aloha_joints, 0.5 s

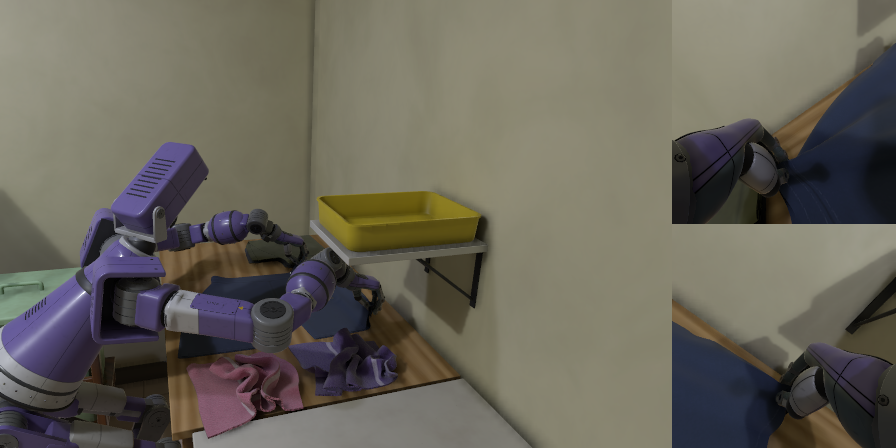R joints 121 39 -74 86 -139 69 -124, 739 -191 63, 25 -3 -97, 96 -12 25, 0, tips 17 47 121, 22 59 126, 5 56 124, -12 51 122. L joints 106 50 -55 94 49 -64 33, 697 236 47, 23 -2 -97, -97 12 -23, 0, tips 13 -47 120, 21 -60 125, 3 -61 126, -13 -54 122. Torso joints 204. Base. Camera 17 -1293 731, 45 84 -30, 89 -46 4
[1.843, 0.869, -0.958, 1.647, 0.859, -1.110, 0.576, 0.00, 0.013, -0.047, 0.120, 0.021, -0.060, 0.125, 0.003, -0.061, 0.126, -0.013, -0.054, 0.122, 2.108, 0.683, -1.286, 1.496, -2.429, 1.200, -2.159, 0.00, 0.017, 0.047, 0.121, 0.022, 0.059, 0.126, 0.005, 0.056, 0.124, -0.012, 0.051, 0.122, 0.204, 0.000, 0.000, 0.000]

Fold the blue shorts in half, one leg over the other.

[1.734, 0.996, -0.900, 1.864, 0.701, -1.003, 0.735, 0.00, 0.021, -0.077, 0.101, 0.020, -0.035, 0.114, 0.005, -0.045, 0.119, -0.012, -0.054, 0.121, 2.074, 0.812, -1.281, 1.830, -2.653, 1.260, -1.960, 0.00, 0.021, 0.079, 0.100, 0.019, 0.031, 0.113, 0.005, 0.044, 0.118, -0.012, 0.051, 0.122, 0.204, 0.000, 0.000, 0.000]
